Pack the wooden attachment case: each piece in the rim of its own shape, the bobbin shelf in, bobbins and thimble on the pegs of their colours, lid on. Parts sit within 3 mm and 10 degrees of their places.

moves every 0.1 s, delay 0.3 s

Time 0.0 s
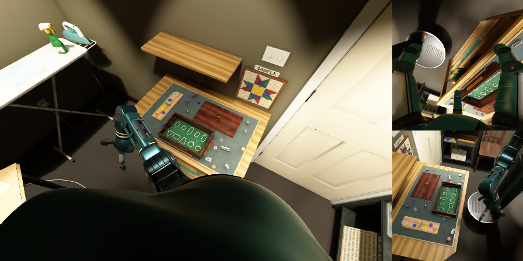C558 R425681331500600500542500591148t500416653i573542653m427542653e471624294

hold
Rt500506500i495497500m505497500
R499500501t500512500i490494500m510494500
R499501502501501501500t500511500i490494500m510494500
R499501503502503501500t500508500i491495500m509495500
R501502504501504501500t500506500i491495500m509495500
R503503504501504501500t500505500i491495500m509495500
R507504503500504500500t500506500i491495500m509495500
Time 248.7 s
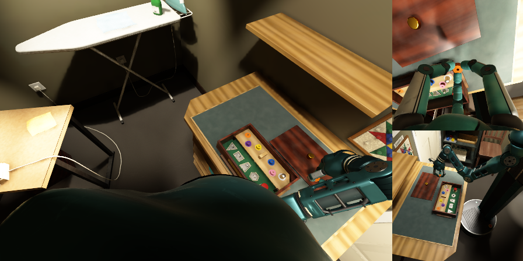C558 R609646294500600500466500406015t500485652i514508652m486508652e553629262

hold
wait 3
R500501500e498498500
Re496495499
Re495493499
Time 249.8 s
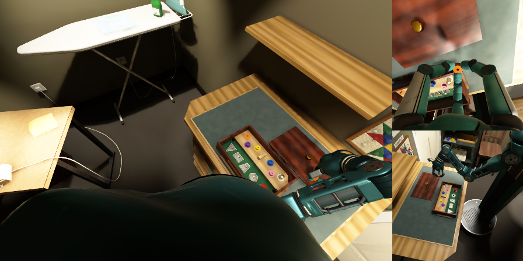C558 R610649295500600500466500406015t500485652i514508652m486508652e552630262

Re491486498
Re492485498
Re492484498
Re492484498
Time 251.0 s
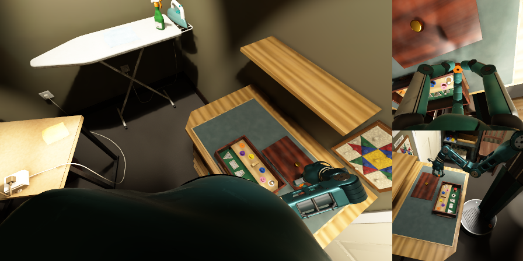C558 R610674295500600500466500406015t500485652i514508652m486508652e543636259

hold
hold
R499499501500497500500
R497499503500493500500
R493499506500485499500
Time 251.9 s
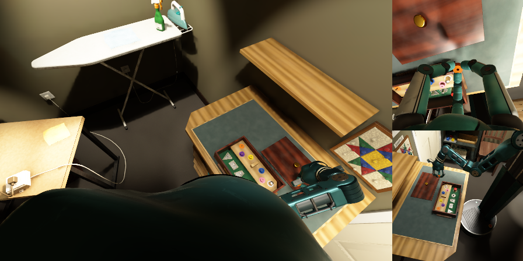C558 R608675296501600500477500403015t500485652i514508652m486508652e543636260

R482500515505461483500
R482500515505461479500
R483501515505462477500
R483501515503463475500
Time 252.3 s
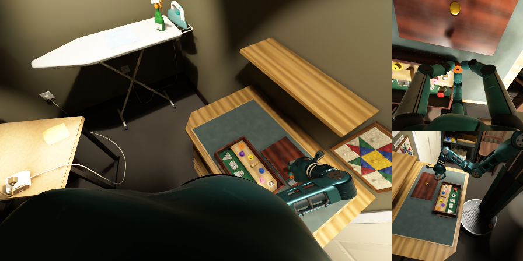C558 R602675302511599507529503404015t500485652i514508652m486508652e540637260

R483500515500463474500
R484500515497465475500
R484501516495466476500
R484501516493467477500
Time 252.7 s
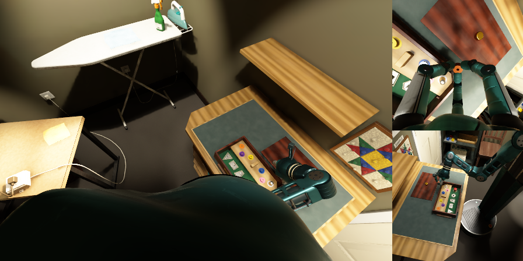C558 R595675309535590527576490435015t500485652i514508652m486508652e530641258

R484501515491467478500
R484500515490468479500
R484500516488469480500
R484500516487470480500
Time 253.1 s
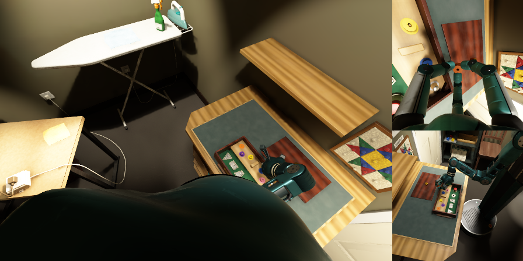C558 R588675316548577543588456481015t500485652i514508652m486508652e522643257

R484500516486470481500
R484500516485470481500
R485500517485471481500
R485500516485471482500
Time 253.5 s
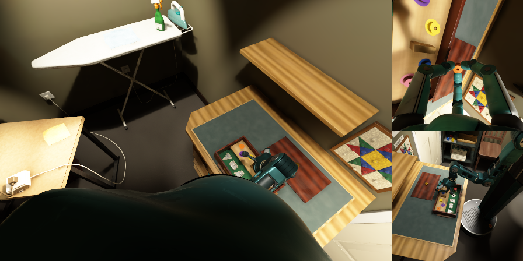C558 R581675323548570553568432529015t500485652i514508652m486508652e517644258

R485499516483470483500
R485499517481469485500
R485500517479469487500i492496496m508494496
R485499517479468489500m508494496
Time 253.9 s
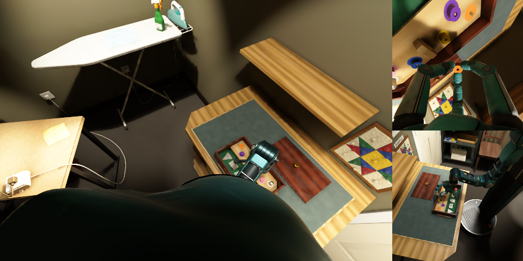C558 R574675330542570558525429566015t500485652i514508652m486508652e515644260

R485499517478467491500m507494496
R485499517479466492500m507494496
R485499517479466493500m508494496
R487499515477469499500m508494496
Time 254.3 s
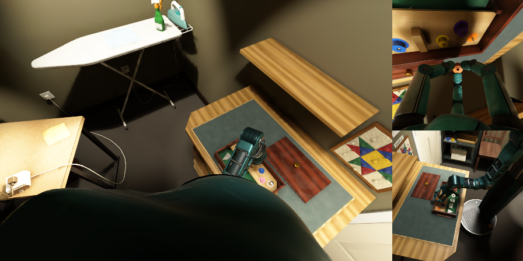C558 R567675337530579553476452585015t500485652i514508652m486508652e515643267

R490501513475474505500m507494496
R494510510478483507500m507494496
R497518506485491506500m507494496
R499518501492496504500m508494496
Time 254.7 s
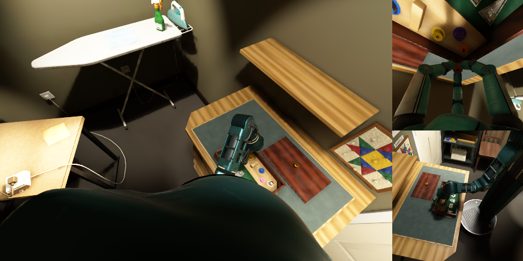C558 R561675344515592536433483572015t500485652i514508652m486508652e517639278

R500513499497499502500m508494496
R500507499m507494496
R500503500m507494496
R500502500m507494496
